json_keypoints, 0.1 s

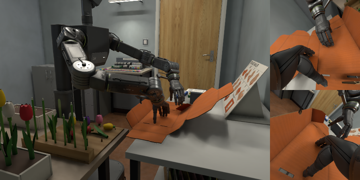R 536 -184 63, 1 3 -100, 13 99 4, 81, tips 12 -11 102, 18 89 104, 4 89 105, -11 90 102, -24 88 86. L 589 -39 111, 2 -4 -100, -46 89 -5, 81, tips 13 10 103, 18 -89 104, 3 -90 105, -10 -90 102, -23 -88 86. Base. Camera 723 -1075 413, -32 92 -23, 95 33 0
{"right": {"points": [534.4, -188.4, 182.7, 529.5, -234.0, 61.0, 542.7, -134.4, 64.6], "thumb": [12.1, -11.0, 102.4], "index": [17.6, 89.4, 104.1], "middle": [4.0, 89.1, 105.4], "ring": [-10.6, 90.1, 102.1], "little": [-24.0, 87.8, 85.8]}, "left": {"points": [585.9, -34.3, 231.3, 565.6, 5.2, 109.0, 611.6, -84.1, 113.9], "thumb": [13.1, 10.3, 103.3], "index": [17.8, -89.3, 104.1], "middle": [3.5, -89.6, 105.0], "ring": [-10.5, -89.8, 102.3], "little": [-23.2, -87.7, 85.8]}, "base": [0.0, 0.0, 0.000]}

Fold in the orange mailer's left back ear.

{"right": {"points": [534.7, -187.5, 171.0, 529.0, -231.4, 50.1, 540.7, -139.1, 51.9], "thumb": [10.1, -6.1, 103.4], "index": [17.6, 90.2, 103.8], "middle": [4.0, 82.1, 107.4], "ring": [-10.5, 90.3, 101.7], "little": [-23.9, 87.9, 85.8]}, "left": {"points": [565.4, -30.1, 258.7, 544.8, 9.3, 136.4, 590.8, -79.8, 141.2], "thumb": [13.6, 11.0, 103.7], "index": [17.6, -89.7, 104.4], "middle": [3.6, -89.5, 105.7], "ring": [-10.5, -91.2, 102.4], "little": [-23.7, -87.9, 85.7]}, "base": [0.1, 0.0, 0.000]}
